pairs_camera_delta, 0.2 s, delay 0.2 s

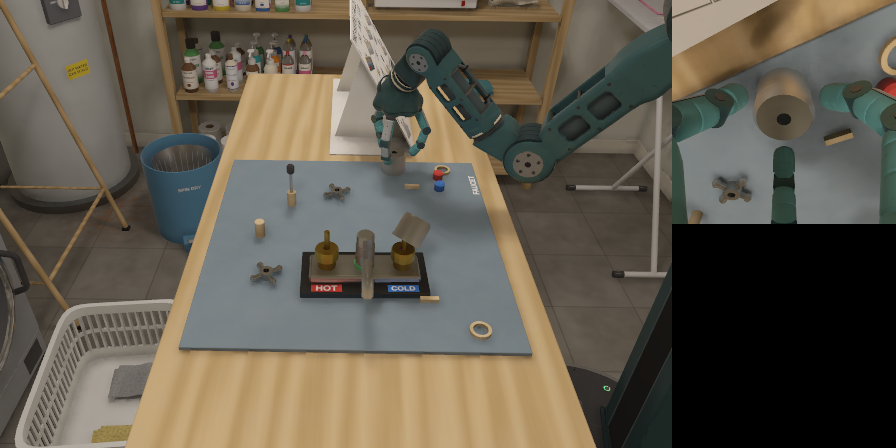R 123 -155 1251, 0 80 60, 58 49 -65, 59, tips 0 -38 152, 33 19 153, -33 19 152. Base. Camera 680, 1 -80 -60

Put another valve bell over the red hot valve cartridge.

position x=+0 y=+9 z=+7 rotation rx=+0.0 ry=+0.0 rz=+0.0 grip=-15 thumb thumb_x=+0 thumb_y=+9 thumb_z=-1 index index_x=-10 index_y=-6 index_z=-2 middle middle_x=+10 middle_y=-6 middle_z=-2 | base forward=+0 left=+0 turn_left=+0.0
